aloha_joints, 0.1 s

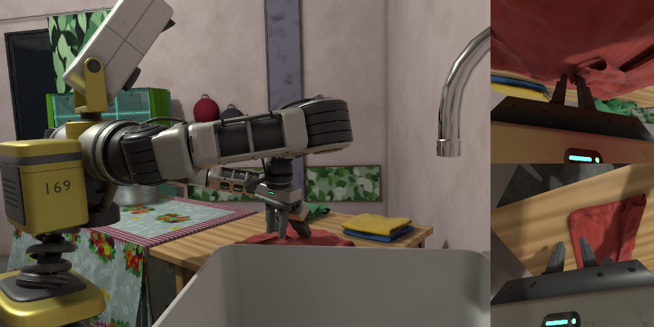R joints 103 53 -111 116 -86 68 -121, 407 -181 109, 6 16 -99, -3 99 16, 28. L joints 72 -18 -86 26 40 -55 61, 651 -74 26, 61 2 -79, -3 100 0, 20. Torso joints 306. Base. Camera -309 -838 400, 68 72 -12, 72 -69 -5
[1.249, -0.320, -1.504, 0.456, 0.705, -0.968, 1.058, 0.18, 1.799, 0.931, -1.931, 2.022, -1.500, 1.185, -2.108, 0.26, 0.306, 0.000, 0.000, 0.000]

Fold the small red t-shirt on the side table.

[1.257, -0.327, -1.499, 0.457, 0.707, -0.978, 1.058, 0.18, 1.837, 0.981, -1.957, 1.989, -1.521, 1.223, -2.180, 0.26, 0.306, 0.000, 0.000, 0.000]
